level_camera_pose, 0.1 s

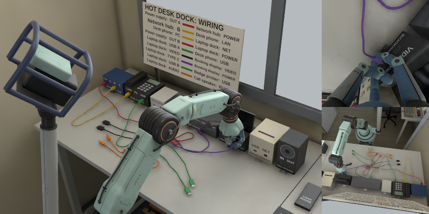R 220 1137 1298, 11 99 8, 63 -13 77, 19, tips 0 29 102, 12 4 147, -11 3 147. Base. Camera 1179, -4 58 81, 100 7 0
R555784574511599508563487577019t500500500i500500500m500500500 B500500500

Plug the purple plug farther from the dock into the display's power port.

R555784575511599508563487577017t500500499i478498489m522499489
